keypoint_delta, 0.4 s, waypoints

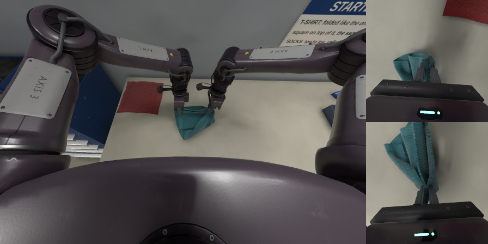R 142 564 355, -11 98 -14, 0 14 99, 9. L -20 563 356, -3 99 -14, 1 14 99, 13. Base. Head 0 63. Camera 657, 0 89 45, 100 0 0

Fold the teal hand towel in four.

R502514537500498495500498485 L502514537499499485499498496 B500500500 E500500
